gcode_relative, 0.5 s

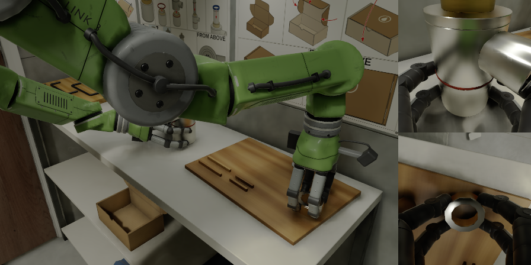R 431 -413 29, 0 1 -100, -99 11 1, 32, tips 19 -24 146, 18 24 146, -18 24 146, -18 -24 146. L 585 -42 32, 61 -75 -26, -78 -63 -1, 56, tips 18 37 146, 18 -35 146, -18 -36 146, -18 38 146. Base. Camera -93 -475 426, 78 44 -45, 48 -88 -3

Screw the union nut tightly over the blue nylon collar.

T1 G91 G1 X15.8 Y36.0 Z43.7 A0.0 B0.0 C11.2 S16.9
T1 M100 (index) 0.0 -1.1 -0.1
T2 G91 G1 X0.0 Y0.0 Z0.0 A0.0 B0.0 C0.0 S41.0
